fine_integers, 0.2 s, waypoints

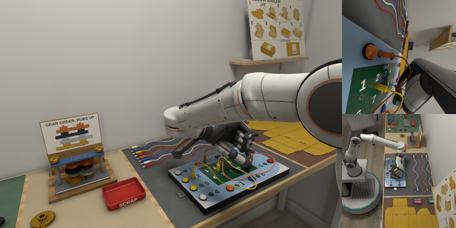R 493 -203 51, -68 -49 -54, 58 -82 2, 0, tips 25 54 155, 26 78 157, 9 62 94, -14 59 84, -31 58 76. Base. Camera 91 312 419, 84 -45 -31, -48 -88 -3
49347,-20340,5148,24066,7539,-13009,0,2505,5370,15461,2606,7813,15655,942,6227,9414,-1439,5928,8383,-3089,5769,7613,0,0,0

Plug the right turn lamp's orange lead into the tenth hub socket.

49342,-20311,5576,24068,7538,-13008,0,2559,5646,15341,2641,7584,15548,939,6237,9444,-1451,5924,8375,-3051,5835,7544,-20,-15,0
